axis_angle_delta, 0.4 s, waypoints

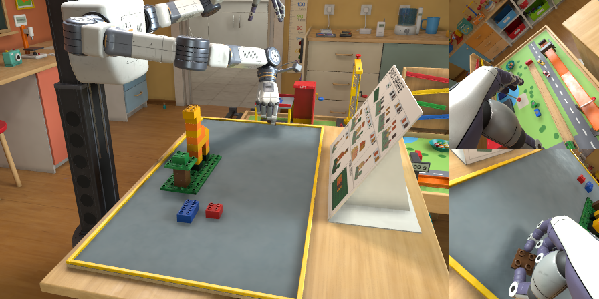R 624 -35 34, 0 0 -100, 22 -98 0, 16, tips 18 25 107, 17 67 108, 7 45 62, -10 42 56, -22 42 51. L 538 301 337, 0 0 -100, -100 0 0, 96, tips 15 12 123, 21 -106 124, 4 -106 125, -13 -107 122, -28 -104 102. Camera 807 -1339 517, -24 88 -40, 97 25 -1

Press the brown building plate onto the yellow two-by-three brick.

right position: -0.2 -0.3 0.8; rotation: -0.69 -0.11 0.72 0.7; gripper: 0.1; thumb: -0.1 0.6 -0.3; index: 0.1 -0.9 -0.4; middle: 0.0 0.0 0.1; ring: 0.0 0.0 0.0; little: 0.1 -0.1 0.0
left position: 0.0 0.0 0.0
